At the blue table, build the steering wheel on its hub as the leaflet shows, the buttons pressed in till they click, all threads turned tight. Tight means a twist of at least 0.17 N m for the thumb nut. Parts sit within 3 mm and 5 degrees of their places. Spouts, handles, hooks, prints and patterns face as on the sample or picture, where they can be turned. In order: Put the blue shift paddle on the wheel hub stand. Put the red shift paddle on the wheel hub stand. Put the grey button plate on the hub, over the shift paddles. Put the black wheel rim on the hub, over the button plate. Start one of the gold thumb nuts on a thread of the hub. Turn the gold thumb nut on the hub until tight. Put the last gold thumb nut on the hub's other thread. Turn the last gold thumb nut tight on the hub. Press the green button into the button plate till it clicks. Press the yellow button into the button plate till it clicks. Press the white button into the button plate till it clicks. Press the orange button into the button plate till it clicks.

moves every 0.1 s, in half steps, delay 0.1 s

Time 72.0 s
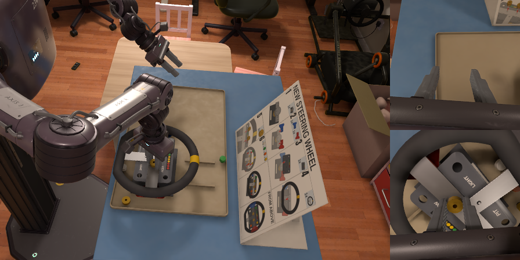C549 R485711395500600500429500570023e454615334 L500701493574566487483500402048e408621561

R498500497501596502500e501498502
R498500497501574502500
R496500498501548502500
R496500498501524502500
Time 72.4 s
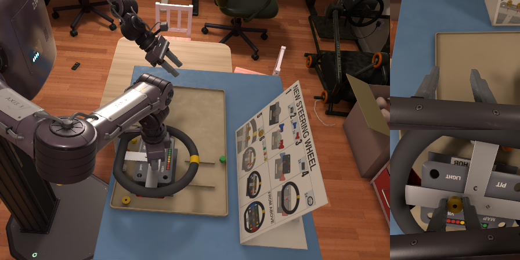C549 R485712395500600500483500599023e454616334 L500701493574566486482499402048e408621561

hold
hold
R496500498501484502511
R496500498501464502500e503486505
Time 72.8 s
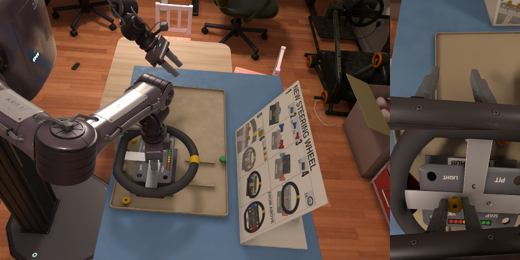C549 R485712395500600500488500599023e454617334 L500701493574566486482500402048e408621561

R496500498501436502500
R496500498501412502500
R498500497501400502500
R499498498502400499500e503480508
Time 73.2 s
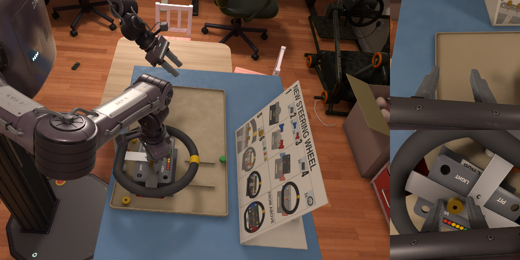C549 R485712395500600500439500579034e455614334 L500701493574566487482500402048e408621561

R500498500502400499500
R497498500500400500500
R497498500500400500500e505478514
R499498498500400500500
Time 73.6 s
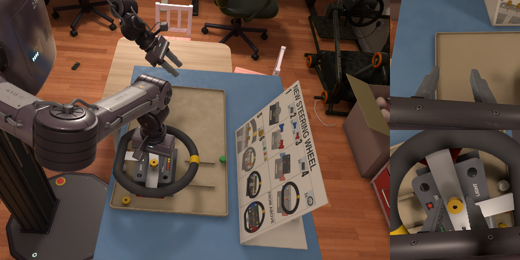C549 R485712395500600500401500516034e455610336 L500701493574566487482500402048e408621561

R499498498500400500500
R497498500502400499500
R498498497502400499500e502476513
R498500497500400500500
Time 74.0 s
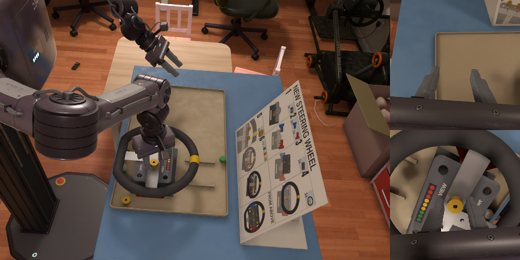C549 R485712395500600500417500444034e456605338 L500701493574566486482500402048e408621561

R497498500500400500500
R497498500502400499500
R498500497502400499500e502496506
R498500497500400500500
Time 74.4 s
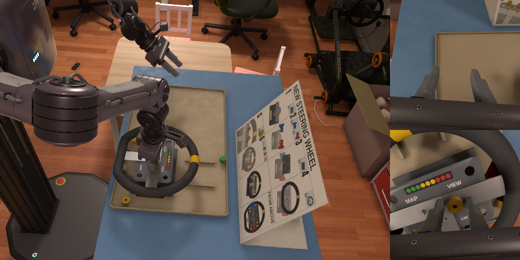C549 R485712395500600500479500402034e456600340 L500701493574566486482499402048e408621561

R499500498500400500500e502504499
R499498498502400499500
R498498497502400499500e500500500
R497498500499400498500e502500503
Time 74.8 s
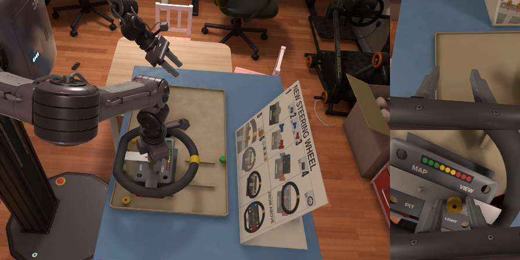C549 R485712395500600500552500415034e456600340 L500701493574566487482500402048e408621561

R497500500500400500500
R499500498500406500466e502504503
R499498498500428500500
R498500497500454500500
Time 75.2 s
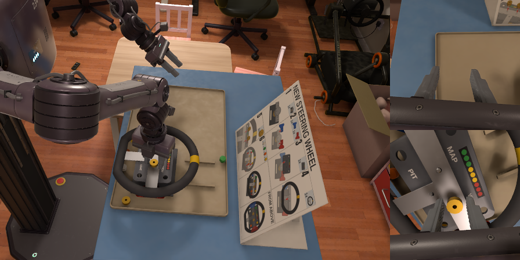C549 R485712395500600500595500470034e456600341 L500701493574566487482500402048e408621561

R498498497502492499500
R496500498502528499500
R499500498500562500500
R499500498500588500500
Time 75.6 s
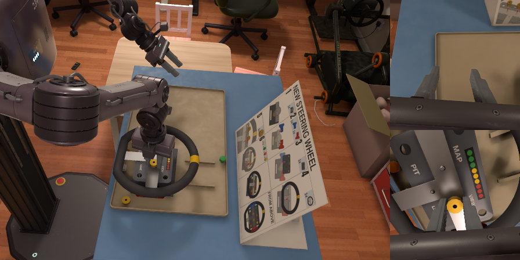C549 R485712395500600500596500473024e456600340 L500701493574566487482500402048e408621561

R499500498500598500500
R499500498500600500500
R499500498500600500500e500520493
R499500498500600500500
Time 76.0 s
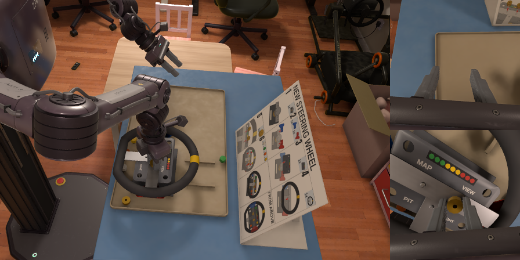C549 R485712395500600500548500412024e456606337 L500701493574566487482500402048e408621561

R499500498500600500500
R499500498500600500500
R499498498500600500500e499520496
R499498498500600500500
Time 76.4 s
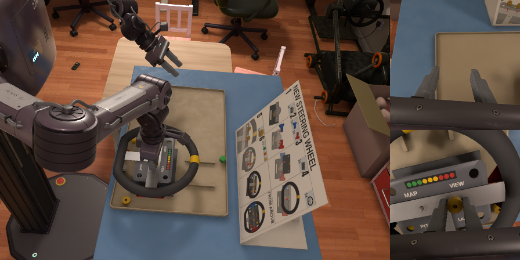C549 R485712395500600500474500403024e455611335 L500701493574566487482500402048e408621561

R499498498500600500500
R499498498500600500500e499514496
R498498497500600500500
R498498497500600500500
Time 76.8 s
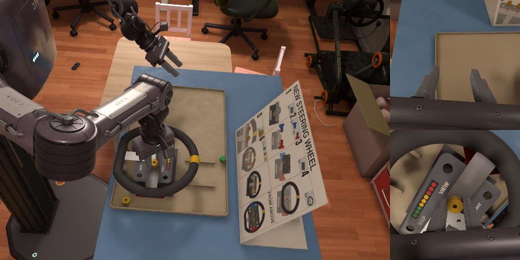C549 R485712395500600500415500448024e455614334 L500701493574566486482500402048e408621561

R498498497500600500500e499512498
R498498497500600500500e501496504
R498498497500600500500
R498498497500600500500e500504500
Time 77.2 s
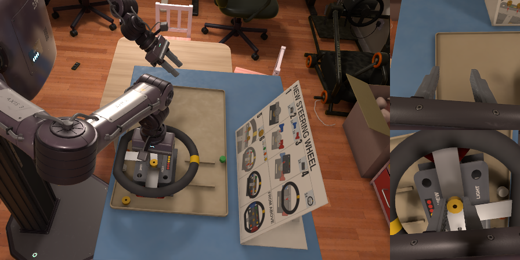C549 R485712395500600500401500511024e454616334 L500701493574566487482500402048e408621561

R498498497500600500500e502490503
R498498497500600500500
R498498497500600500500e500506500
R498498497500596500500e501496504
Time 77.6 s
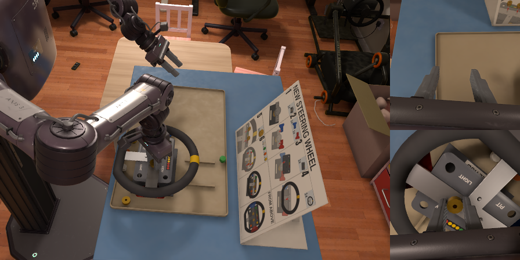C549 R485712395500600500443500582024e454617334 L500701493574566487482500402048e408621561

R498498497500574500500e503490500
R496498498500548500500
R496498498500524500500
hold
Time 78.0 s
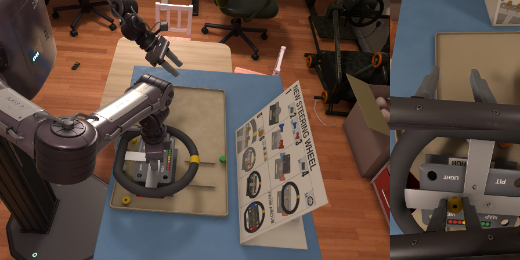C549 R485712395500600500489500599024e454616334 L500701493574566487483500402048e408620561

hold
R496498498500484500510
R496498498500462500500
R496498498500432500500e503482505
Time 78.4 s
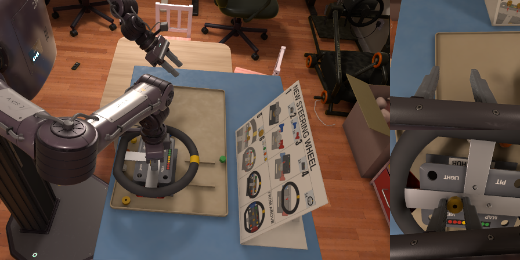C549 R485712395500600500482500598024e454616334 L500701493574566487482500402048e408621561

R499498498500406500500
R499498498500396500500
R499500498500394500500
R497498500500392500500e503476508
